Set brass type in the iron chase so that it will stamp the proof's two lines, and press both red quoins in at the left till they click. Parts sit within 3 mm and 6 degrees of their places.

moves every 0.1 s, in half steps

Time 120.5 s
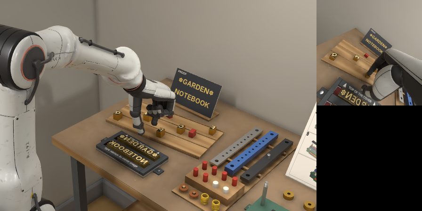C531 R499694556501600503564497577021t521536677i522597678m509562602r486558591l469556582e435586442

R612498517501492499500t500501500m499500503l501500502
R612502517500492497500m500500503r500499502l501500502
R613506518500490497500
R596508515501492499500r500499501l500499501
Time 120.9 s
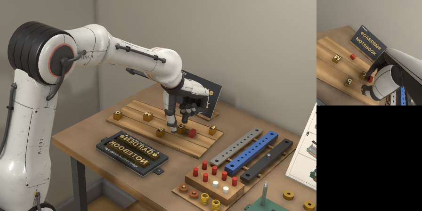C531 R522695560501600502558498582021t521537677i522597678m509562605r486557593l470556584e447590453

R573508509503496497500l500499501
R540504503503498497500
R511500500
hold
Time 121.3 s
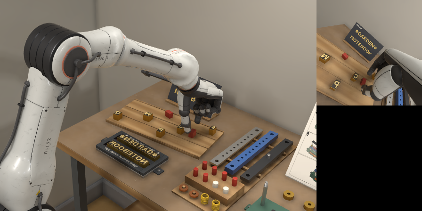C531 R530696561501600503557497582020t521537677i522596678m509562605r486557594l469555585e452592457

hold
hold
hold
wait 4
R500508500501498501500t500505500i500496500
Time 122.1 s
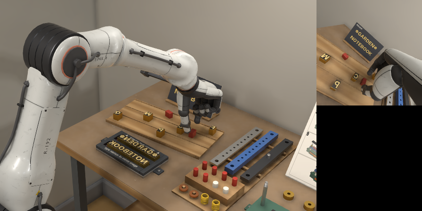C531 R530696562502600503557497582020t521537677i522596678m509562605r486557594l469555585e452592457

R501520501501496501500
R501524501t500505500i500496500
R500520500t500504500i500495500
R499512499t500504500
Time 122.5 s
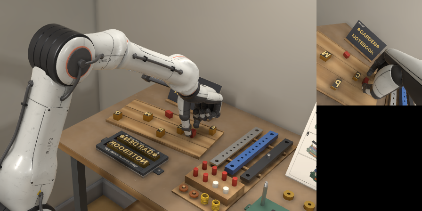C531 R530701562501600503555497583013t522542677i522593678m509562605r486557594l470555585e454593459

Rt500504500i500495500
Rt500504500i500495500
Rt499504500i500495500
R500500497t500504499i500496499l501500499
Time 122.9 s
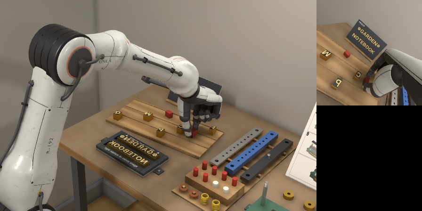C531 R530702562501600504555496583008t522546677i522588679m509562605r486557594l470555585e454593459

Rt500508497i501492497m500500496r500501496l501501497
R499498496t501512496i502488496r500500496l501501496
R497490497m500500495r500500496l501501496
R499466499t501513497m500500495r500500496l501501496
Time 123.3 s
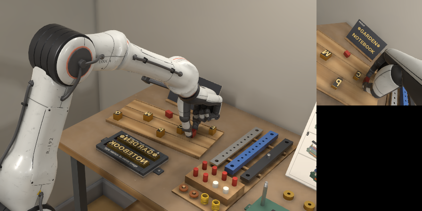C531 R530701562501600503555497583006t521547676i522587678m509562601r486557590l470556581e454593459

R493446499r500500496
R463454497500502500500m500500496r500501496l500501497
R427476493499506499500i502488497m500500496r499501496l500501497
R395492490499508499500
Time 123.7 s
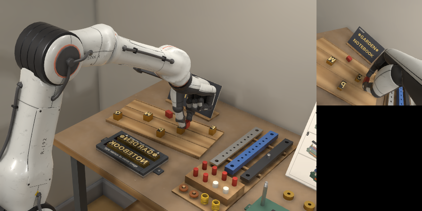C531 R522693561502600503557496582006t521547677i522587678m510562596r486558585l470558577e448590454

R378492490499508499500m500500496r499501496l500501497
R371496489499508501500m500500496l500501497
R371500489499510501500
R371506489499510501500m500501497r500502498l500501498
